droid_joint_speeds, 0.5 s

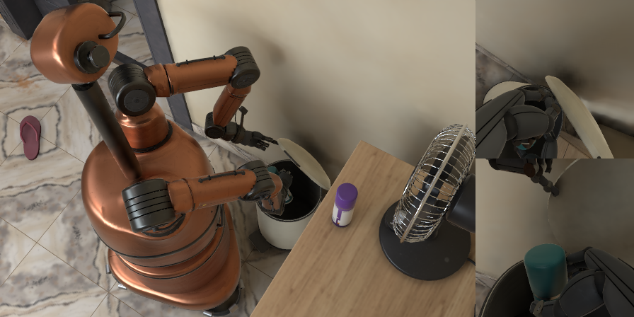R joints -5 117 -15 61 127 40 -139, 399 93 398, -22 43 -88, 84 55 6, 42, tips 13 12 104, 18 65 105, 3 67 105, -10 66 102. L joints 13 95 -23 108 -27 -81 135, 409 157 539, 77 -64 -4, -26 -38 89, 0, tips 27 -66 79, 24 -93 102, 4 -33 54, -8 -32 49. Torso joints 14. Camera 232 -766 2291, 2 46 -89, 98 -20 -8

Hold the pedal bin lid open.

[0.00, 0.00, 0.00, 0.00, 0.00, -0.01, 0.01, 0.26, 0.000, -0.030, 0.002, 0.000, 0.027, 0.001, 0.000, 0.021, 0.001, 0.000, 0.023, 0.001, 0.00, 0.00, 0.00, 0.00, 0.00, 0.00, 0.00, 1.00, 0.000, 0.000, 0.000, 0.000, 0.000, -0.002, 0.000, 0.000, 0.000, 0.000, 0.000, 0.000, 0.000]
